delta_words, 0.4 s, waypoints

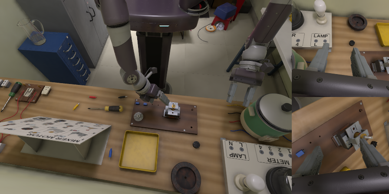R 40 619 332, 53 84 -7, 76 -51 -41, 83. L 340 512 267, -24 62 -74, -95 1 31, 50. Base. Camera 738, -3 87 50, 100 4 0

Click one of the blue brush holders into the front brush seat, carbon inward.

R left 24 down 2 away 12 tipnear 15 ccw 34 tipleft 13 L right 0 B500500500
